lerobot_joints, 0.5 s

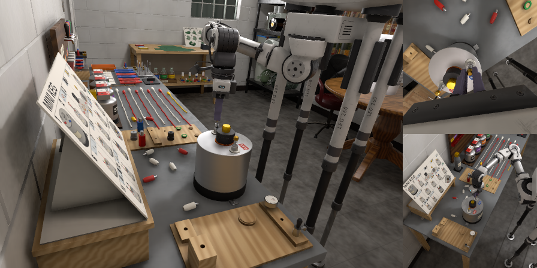R joints 72 100 -79 132 105 -91 100, 588 -29 222, 1 0 -100, -64 -77 -1, 13. Torso joints 657. Base. Camera 1104 533 518, -57 -70 -43, -80 60 7
{"j1.pos": 72.4, "j2.pos": 100.3, "j3.pos": -79.0, "j4.pos": 131.7, "j5.pos": 104.7, "j6.pos": -90.9, "j7.pos": 100.4, "grip.pos": 12, "t1.pos": 657.0, "forward.pos": 0.0, "left.pos": 0.0, "turn_left.pos": 0.0}

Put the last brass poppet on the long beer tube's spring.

{"j1.pos": 72.4, "j2.pos": 99.8, "j3.pos": -80.0, "j4.pos": 132.4, "j5.pos": 103.5, "j6.pos": -90.4, "j7.pos": 100.9, "grip.pos": 10, "t1.pos": 657.1, "forward.pos": -0.2, "left.pos": -0.2, "turn_left.pos": 0.0}
